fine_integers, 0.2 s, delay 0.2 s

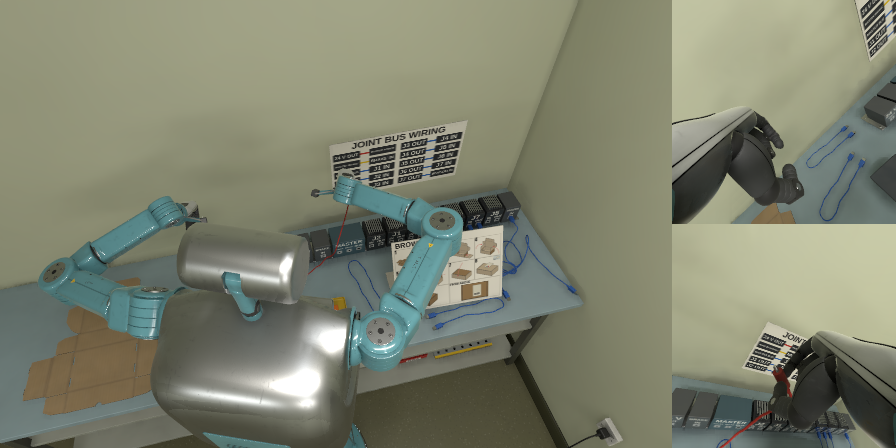R 580 -71 517, 20 19 -96, 98 -5 19, 3, tips 18 34 106, 18 58 108, 6 45 63. L 408 356 493, 0 0 -100, -96 -29 0, 16, tips 17 -25 106, 17 -69 108, 6 -44 75. Base. Camera -323 -247 1492, 62 14 -78, 15 -99 -5
57992,-7117,51723,-22369,-21606,-4353,284,1768,3361,10644,1834,5778,10786,638,4512,6276,40778,35556,49349,25211,-18721,-7,1621,1669,-2498,10609,1701,-6883,10760,615,-4355,7456,0,0,0

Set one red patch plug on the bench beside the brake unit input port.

60521,-13086,49363,-23513,-19976,-3486,0,1781,3873,10359,1927,5265,10489,640,4510,6285,40790,35535,49371,25214,-18719,-15,1625,1672,-2491,10611,1651,-6886,10757,533,-4360,7420,2,7,0
